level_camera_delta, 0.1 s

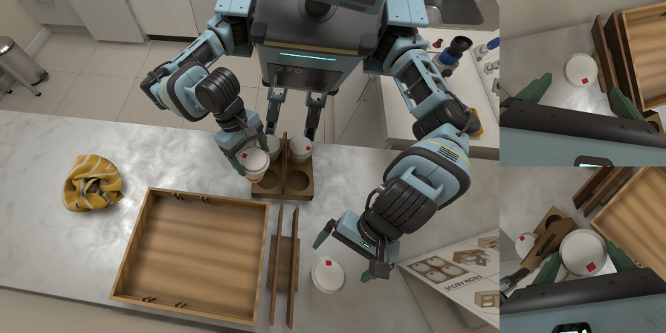R -10 540 281, 33 90 -30, -67 -1 -74, 83. L 188 571 36, -26 90 -35, -81 -2 58, 110. Base. Camera 726, -3 90 43, 100 4 0

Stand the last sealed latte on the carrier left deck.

R516506501499490499492 L500505491499495498500 B500500500
